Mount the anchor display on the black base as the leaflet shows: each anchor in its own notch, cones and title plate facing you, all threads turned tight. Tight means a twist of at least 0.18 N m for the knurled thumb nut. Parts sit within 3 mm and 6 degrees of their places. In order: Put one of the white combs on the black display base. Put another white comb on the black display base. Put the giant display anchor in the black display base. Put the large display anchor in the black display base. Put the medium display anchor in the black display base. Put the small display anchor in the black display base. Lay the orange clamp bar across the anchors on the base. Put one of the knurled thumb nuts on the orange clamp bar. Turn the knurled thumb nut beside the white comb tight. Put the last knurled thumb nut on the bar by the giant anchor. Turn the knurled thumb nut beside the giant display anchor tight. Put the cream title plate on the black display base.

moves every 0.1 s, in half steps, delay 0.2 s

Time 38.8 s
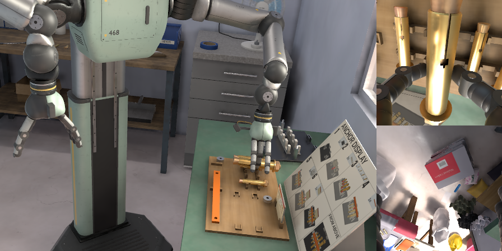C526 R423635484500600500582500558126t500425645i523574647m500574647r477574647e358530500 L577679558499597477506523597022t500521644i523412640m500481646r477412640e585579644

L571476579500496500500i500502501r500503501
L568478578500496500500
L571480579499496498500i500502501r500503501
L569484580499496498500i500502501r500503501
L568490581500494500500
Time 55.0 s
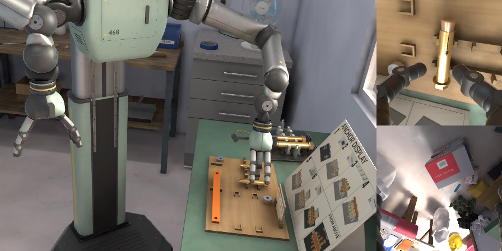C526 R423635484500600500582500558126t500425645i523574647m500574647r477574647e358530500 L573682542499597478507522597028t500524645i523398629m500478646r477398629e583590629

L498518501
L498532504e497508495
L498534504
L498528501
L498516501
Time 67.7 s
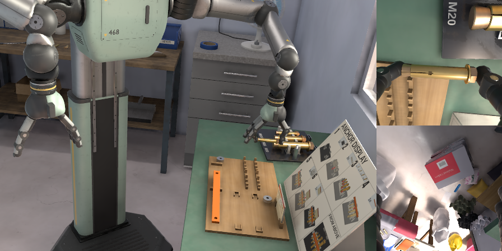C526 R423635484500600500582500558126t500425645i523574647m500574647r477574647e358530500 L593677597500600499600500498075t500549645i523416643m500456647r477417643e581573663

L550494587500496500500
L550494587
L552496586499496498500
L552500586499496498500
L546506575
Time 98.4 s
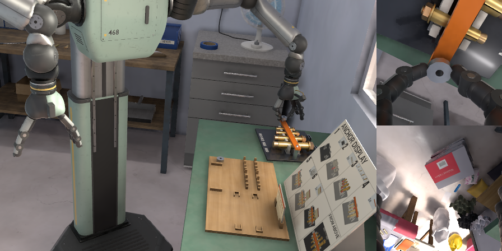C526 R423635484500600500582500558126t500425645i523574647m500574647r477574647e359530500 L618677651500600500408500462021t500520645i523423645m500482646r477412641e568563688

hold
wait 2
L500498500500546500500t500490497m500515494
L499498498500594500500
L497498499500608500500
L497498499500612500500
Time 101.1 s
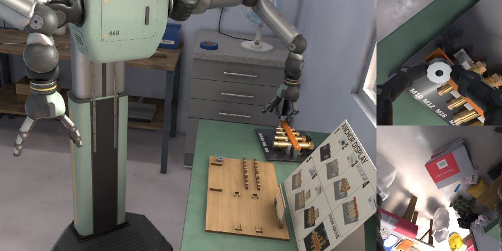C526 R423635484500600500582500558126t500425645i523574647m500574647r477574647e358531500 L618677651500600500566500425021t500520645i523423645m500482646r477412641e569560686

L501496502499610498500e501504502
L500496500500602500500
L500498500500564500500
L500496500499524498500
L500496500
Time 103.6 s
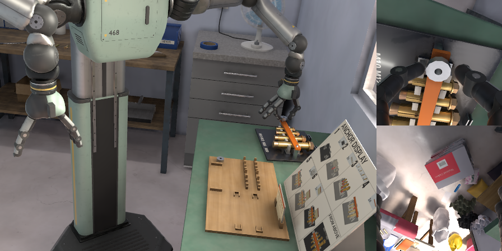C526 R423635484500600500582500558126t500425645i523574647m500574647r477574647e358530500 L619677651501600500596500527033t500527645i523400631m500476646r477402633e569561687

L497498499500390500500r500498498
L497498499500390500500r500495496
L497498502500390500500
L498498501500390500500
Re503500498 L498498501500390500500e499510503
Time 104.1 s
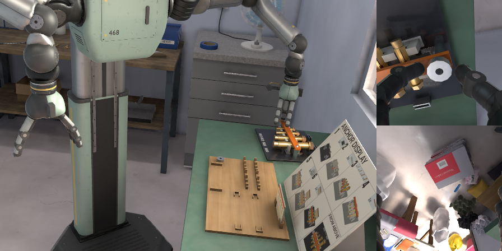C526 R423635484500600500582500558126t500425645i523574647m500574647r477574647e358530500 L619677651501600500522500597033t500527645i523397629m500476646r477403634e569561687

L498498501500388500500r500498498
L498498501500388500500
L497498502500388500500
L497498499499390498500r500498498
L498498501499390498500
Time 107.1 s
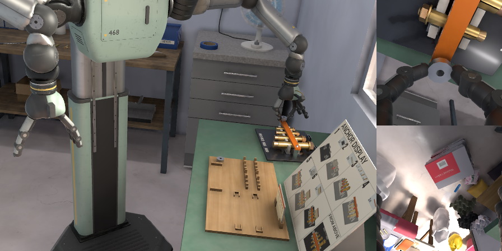C526 R423635484500600500582500558126t500425645i523574647m500574647r477574647e358530500 L619677651500600500403500476021t500521645i523406636m500482646r477409638e569563687

L498496501500610500500t500489496i500507504r500503502
L498496501500612500500i500507504m500515494r500504502
L498498501500612500500i500507504r500504502
L497496502500612500500i500507503
L497496502500610500500r500504502
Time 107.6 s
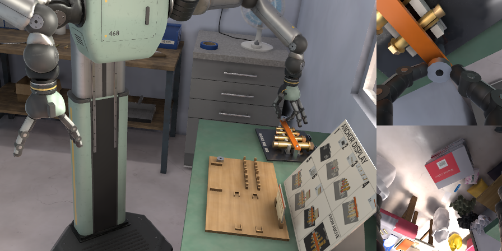C526 R423635484500600500582500558126t500425645i523574647m500574647r477574647e358531500 L619677651500600500430500572021t500520645i523417642m500482646r477413641e568562688

L498498504500612500500r500504502
L497496502500612500500e501502502
L497496502499610498500t500491497r500504502
L498496501499612498500
L497496502502612499500
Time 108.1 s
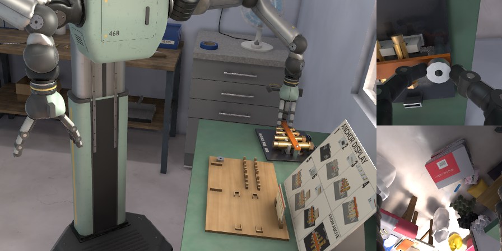C526 R423635484500600500582500558126t500425645i523574647m500574647r477574647e358531500 L619677651500600499529500596021t500520644i523422645m500481646r477418644e569562687

L497496502502612499500
L498496504500610500500
L499496503500610500500
L499496503501610497500e501504502
L498496504501612497500
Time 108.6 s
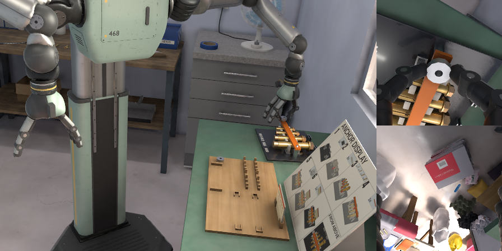C526 R423635484500600500582500558126t500425645i523574647m500574647r477574647e358531500 L618677651500600499598500522021t500520644i523422645m500481646r477421645e569561687

L499496503500610500500
L499496503500610500500
L499496503501610497500
L499496503501610497500
L499496503500610500500
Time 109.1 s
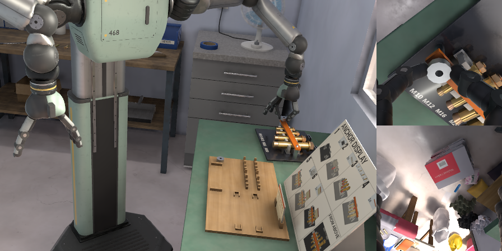C526 R423635484500600500582500558126t500425645i523574647m500574647r477574647e358530500 L618677651500600500566500425021t500520645i523422645m500482646r477421645e569561687

L499496503500612500500
L499496503499612498500
L499496503499586498500e499504503
L499496503500540500500
L498496501500510500500
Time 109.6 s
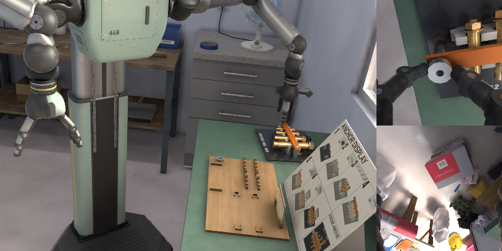C526 R423635484500600500582500558126t500425645i523574647m500574647r477574647e358530500 L618678651500600499469500405021t500521645i523422645m500482646r477421645e569559686

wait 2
Lt500494498m500507498
L498496501502498499500t500499500m500501500
Lt500501500m500499500
L498496501499492498500
L498496501499454498500t500501500m500499500
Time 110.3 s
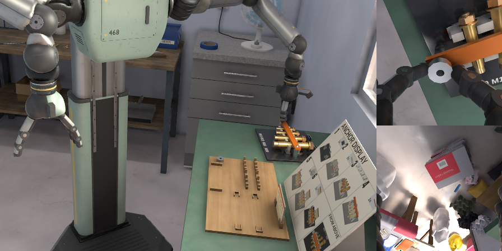C526 R423635484500600500582500558126t500425645i523574647m500574647r477574647e358530500 L618677651500600500460500408022t500522645i523422645m500482646r477421645e569560686

L498496501500412500500i500498499m500498500r500498499
L498496501500394500500t500503500m500496500
L498496501500390500500t500503499
L497498499498390501500t500502499
L497498499497388499500i500490495r500489494
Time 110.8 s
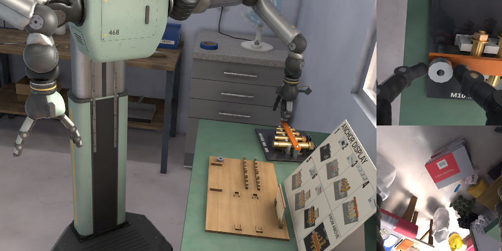C526 R423635484500600500582500558126t500425645i523574647m500574647r477574647e358530500 L619677652501600500515500401027t500524645i523421644m500479646r477420644e569560687

L497498499500388500500i500487493m500499500r500486492
L498498501500390500500i500483490m500499500r500484489
L497498499500390500500i500486490r500488491
L497498502500388500500i500490492r500493494e499506505
L498498501500390500500i500494495r500493494
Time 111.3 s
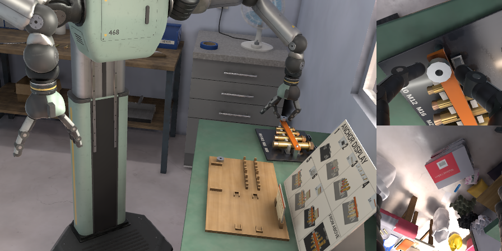C526 R423635484500600500582500558126t500425645i523574647m500574647r477574647e358530500 L619677651501600500594499465032t500526645i523408638m500477646r477406636e569560687

L498498501500390500500r500496496
L497498502500388500500
L497498499500388500500
L498498501500390500500
L498498501500390500500
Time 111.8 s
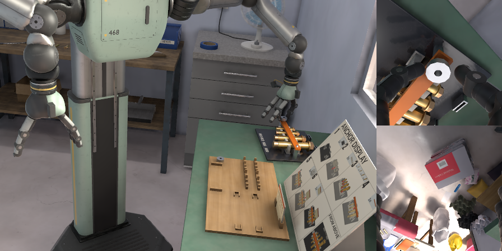C526 R423635484500600500582500558126t500425645i523574647m500574647r477574647e358530500 L618677651501600500576500565032t500526645i523398629m500476646r477399630e569561687

L498498501499388498500
L498498501499390498500
L498498501500390500500e499508503
L496498500498390501500
L497496499498390501500
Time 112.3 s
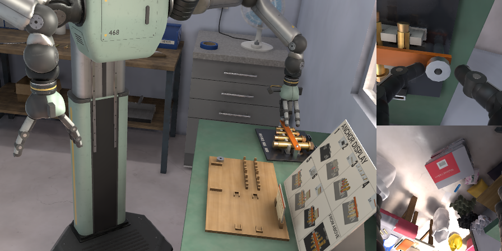C526 R423635484500600500582500558126t500425645i523574647m500574647r477574647e358531500 L619677651501600500470500595032t500526645i523398629m500476646r477398629e568562688

L498496501500390500500
L498500501500390500500
L497500499500388500500
L497500499500390500500
L498500501500396500500
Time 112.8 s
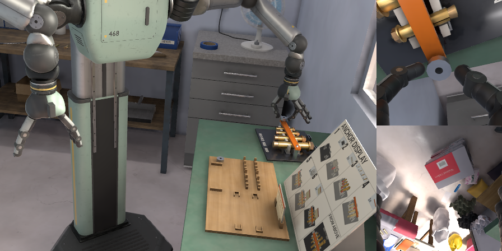C526 R423635484500600500582500558126t500425645i523574647m500574647r477574647e358531500 L619677652500600500405500531032t500526645i523398629m500476646r477398629e568562688

L498500501499436498500
L497498502499478498500
L497498502
hold
Lt500499500m500501500
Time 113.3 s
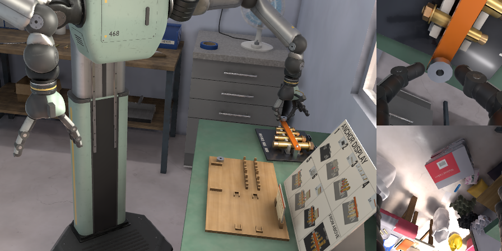C526 R423635484500600500582500558126t500425645i523574647m500574647r477574647e358531500 L618677652501600500408501461032t500526645i523398629m500476646r477398629e568562688

Lt500496500m500505500
hold
Lt500496500m500505500
Lt500496500m500505500
Lt500496500m500500501
Lt500499500m500503499
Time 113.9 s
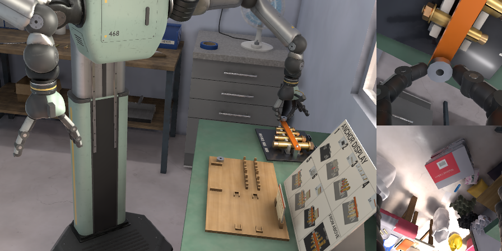C526 R423635484500600500582500558126t500425645i523574647m500574647r477574647e358531500 L618677651501600500408501461023t500522645i523398629m500480647r477398629e568562688

Lt500496498i500503503m500509496r500503503
Lt500492497i500506505m500516494r500505504
Lt500490497i500506505m500516494r500506505
L498496501500508500500i500506505m500516494r500506505
L497496499500546500500t500490497i500506505r500506505
L497498499500588500500i500507505r500507505
L497498499500608500500r500507504
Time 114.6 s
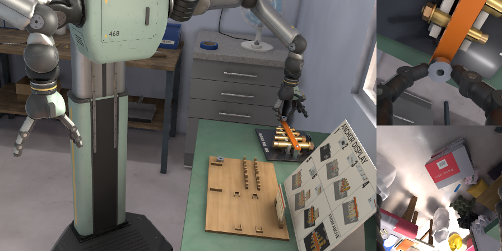C526 R423635484500600500582500558126t500425645i523574647m500574647r477574647e358531500 L619677651501600500407500463021t500521644i523403634m500483646r477403634e568562688

L497496502500610500500r500507504
L497496502502610499500i500504503r500507504
L497498502502612499500i500505503r500507504
L497498502500612500500i500504502r500507504
L497496502500610500500i500501500r500506503
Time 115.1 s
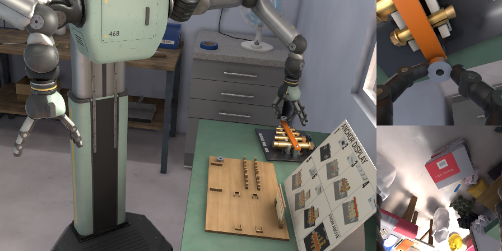C526 R424635484500600500582500558126t500425645i523574647m500574647r477574647e358531500 L619677651501600500417501555021t500521644i523411640m500482646r477413641e569562687

L497496502500612500500i500501501r500505502
L497498502500612500500i500504502e502504499
L497498502500612500500i500503501
L497496502502610499500i500499499
L498498504502610499500i500501500
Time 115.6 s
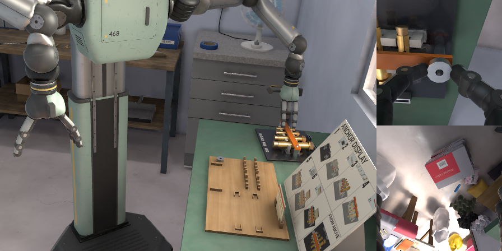C526 R423635484500600500582500558126t500425645i523574647m500574647r477574647e358531500 L619678651500600499509501600021t500520644i523415643m500482646r477422645e569561687

L498498504500610500500i500503501
L498496504500610500500
L498498504502610499500i500504502
L498498504502610499500
L498496504500612500500e499502503
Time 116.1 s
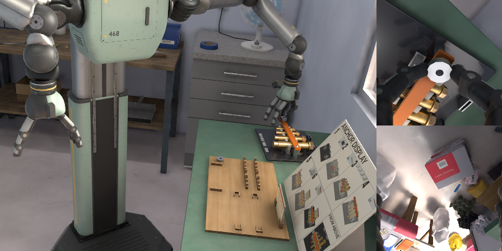C526 R423635484500600500582500558126t500425645i523574647m500574647r477574647e358531500 L618678651500600500591500541021t500520644i523420644m500482646r477423645e569560686

L500496504500612500500
L500498504500610500500
L499498503499610498500
L499496503499610498500
L499496503500610500500
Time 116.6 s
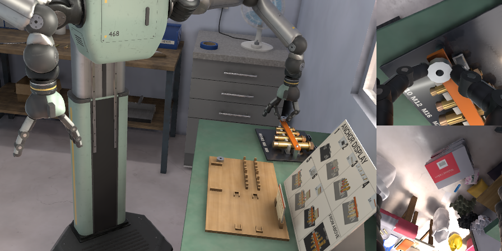C526 R423635484500600500582500558126t500425645i523574647m500574647r477574647e358531500 L618678651500600500580500440021t500521645i523422645m500482646r477423645e570560686

L501498502500612500500
L501498502499612498500
L498496501499602498500
L498496501500564500500e499504503
L500498500500524500500
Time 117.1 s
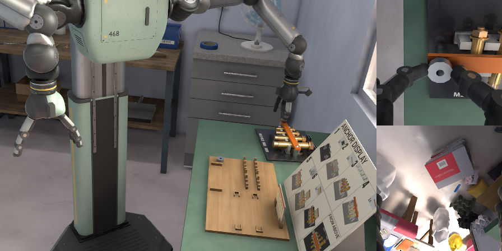C526 R423635484500600500582500558126t500425645i523574647m500574647r477574647e358531500 L618678651500600500488500401021t500521645i523422645m500483646r477423645e570559685

hold
hold
Lt500493497m500512496
L498496501499498498500t500498499m500504499
Lt500501500m500499500
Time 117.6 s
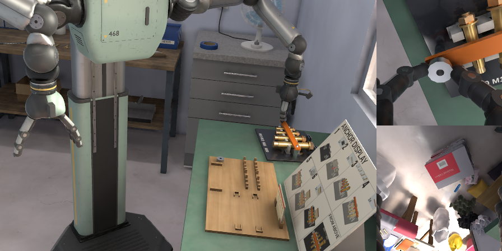C526 R423635484500600500582500558126t500425645i523574647m500574647r477574647e358531500 L618678651500600500460500409021t500521645i523422645m500483646r477423645e570559686

L498498501500492500500
L498496501500452500500m500499500
L500494500500412500500t500501500m500499500
L498496501500394500500t500503500m500497500
L497498502500390500500t500503500m500497500
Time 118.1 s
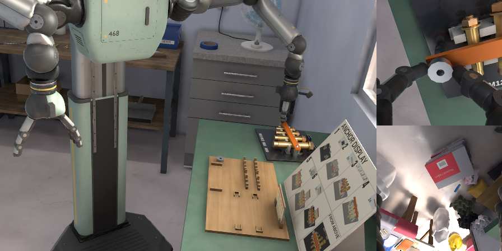C526 R423635484500600500582500558126t500425645i523574647m500574647r477574647e358531500 L618678651500600500475500403024t500523645i523422645m500481647r477423645e569559686

L497498499500390500500
L497498499500390500500t500501500i500488493m500498500r500488494
L497498499500390500500i500483490r500486492
L497498502500390500500i500483490m500499500r500483490
L497498502500388500500i500488491m500499500r500485490
